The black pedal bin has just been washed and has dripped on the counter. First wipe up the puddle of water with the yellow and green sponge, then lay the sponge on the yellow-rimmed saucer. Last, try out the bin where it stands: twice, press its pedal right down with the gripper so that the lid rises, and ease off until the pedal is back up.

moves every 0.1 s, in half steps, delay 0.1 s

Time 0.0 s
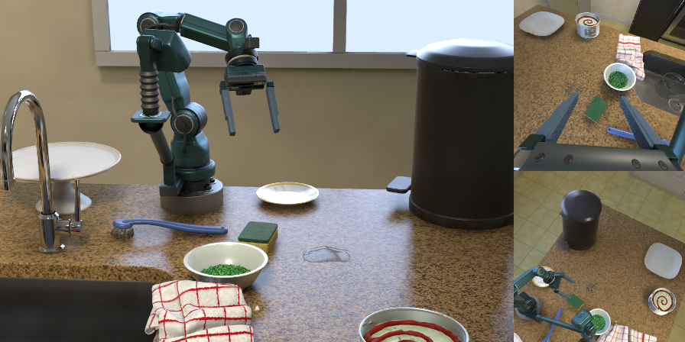C519 R499619666515573434403499477080

hold
R502510499498504501500
R506526495496512502500
R511548491495524502500
R514568487493534503500
R514584487490538502500
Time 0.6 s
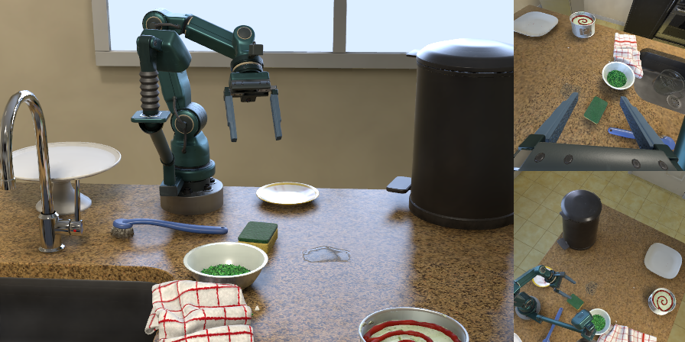C519 R500623665509572431401498485080

R514594487490540502500
R510600489489542500500
R507606490489542500500
R503612492488542499500
R498618495488540497500
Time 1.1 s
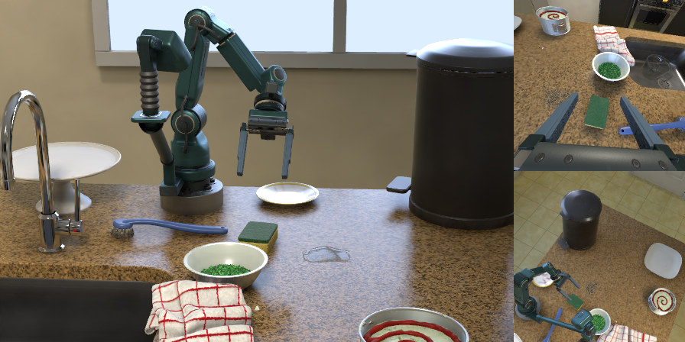C519 R502643663486566427401496514080

R495608498489536494500
R491590500491528495500
R493560499494520496500
R496532500
hold
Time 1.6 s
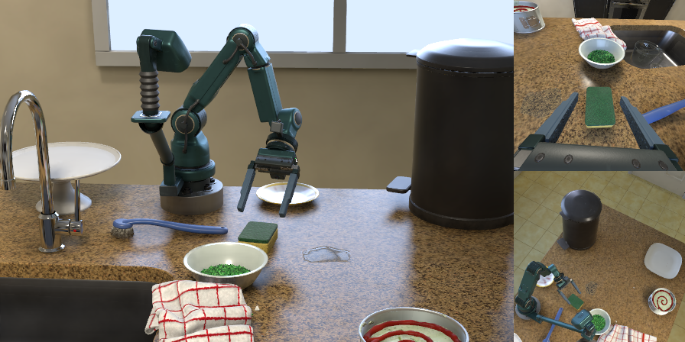C519 R501661662472562426406499535080

hold
hold
R499504498
R494524492500498500500
R489548485
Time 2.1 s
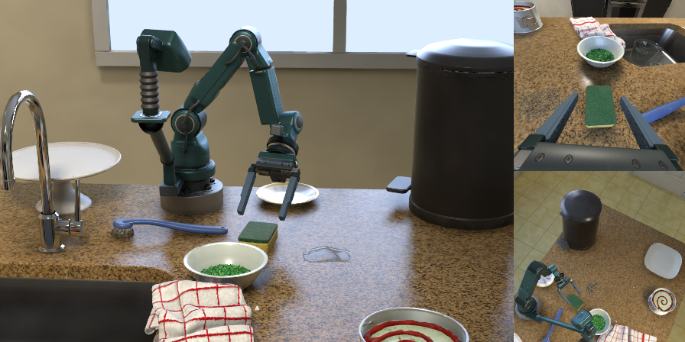C519 R501663662471562427407500536080

R486564482500498500500
R488566483
R492548488502498499500
hold
hold
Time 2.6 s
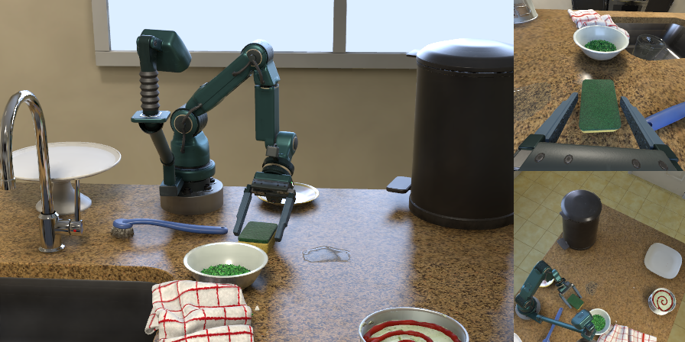C519 R499673659472562426406500535080

R500502500500498500468
hold
hold
R500500500500500500496
hold
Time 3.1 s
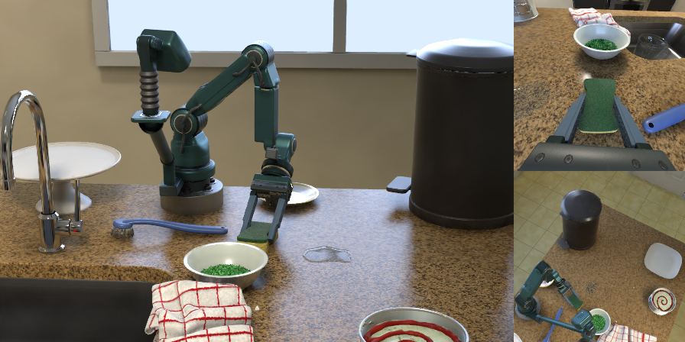C519 R499674659473562426406500534048

hold
hold
hold
hold
hold
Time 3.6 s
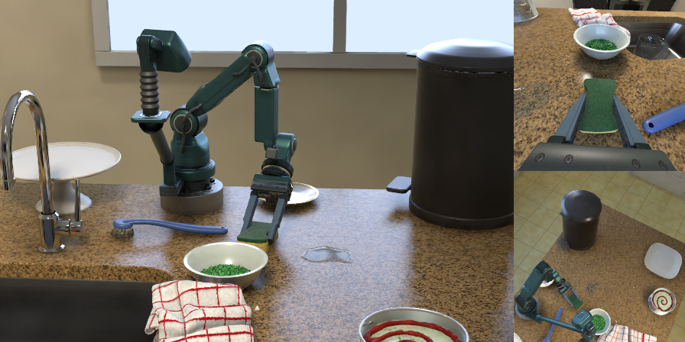C519 R499674659473562426406500534048

R506476495500498500500
R519454489500494500500
R550446469500486500500
R584456452500476500500
R606478437500470500500
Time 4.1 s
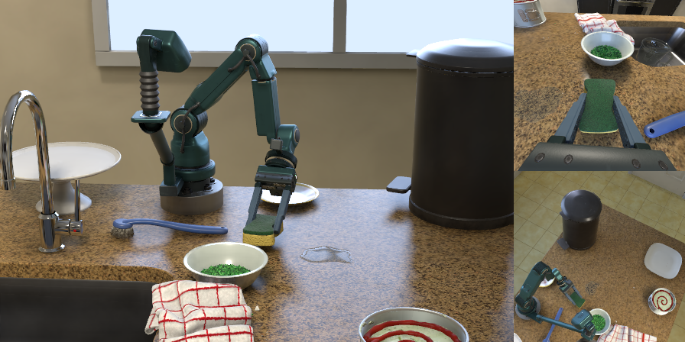C519 R503668656476562425405500530048

R613498434497468499500
R599512442497472499500
R578516454497476499500
R550514471500484500500
hold
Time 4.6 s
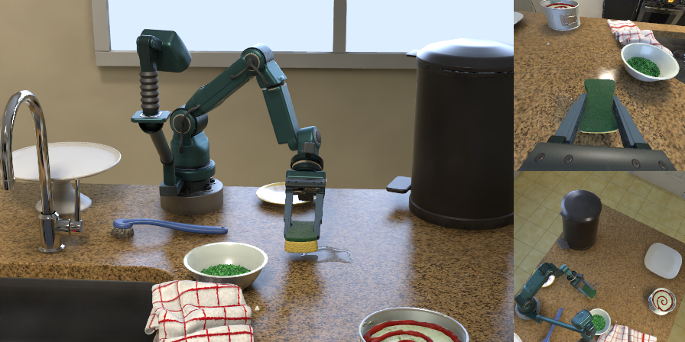C519 R522668644491561422401500512048

hold
hold
hold
hold
R500520500
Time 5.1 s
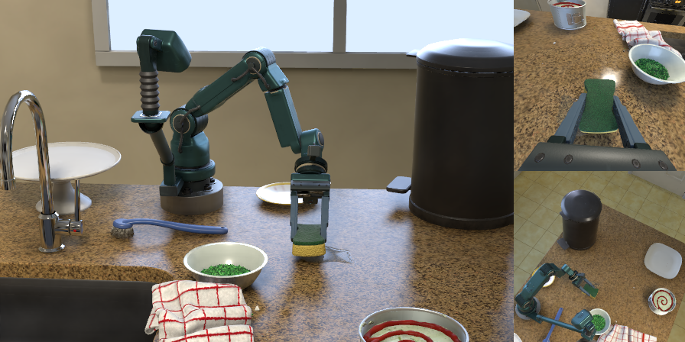C519 R525669643493562422400500509048

R503536501
R517540499
R534530498
R549516496
R558508494
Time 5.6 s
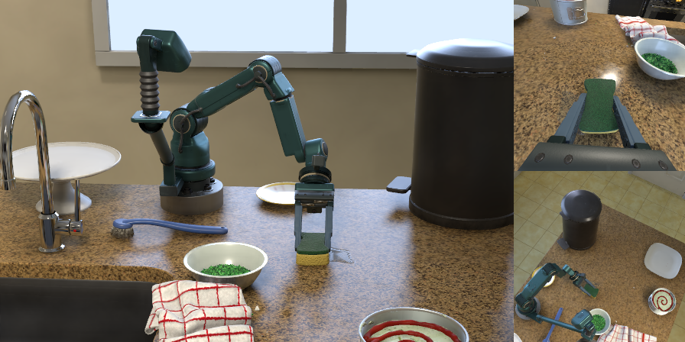C519 R528674643492561421400500510048

R564504496
R565504497
R558504507
R548502518
R525502526
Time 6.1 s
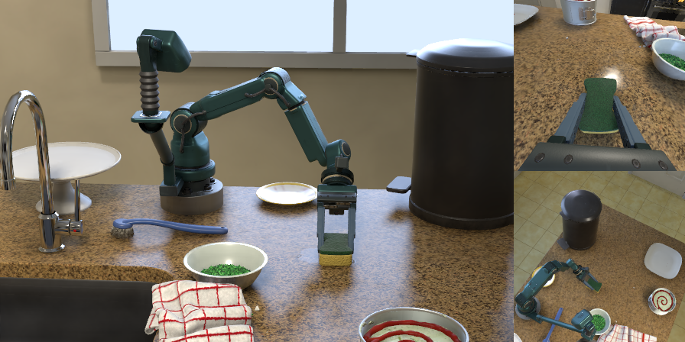C519 R539674642492561421400500510048

R499502531
R470502526
R452502519
R440502514
R436504509
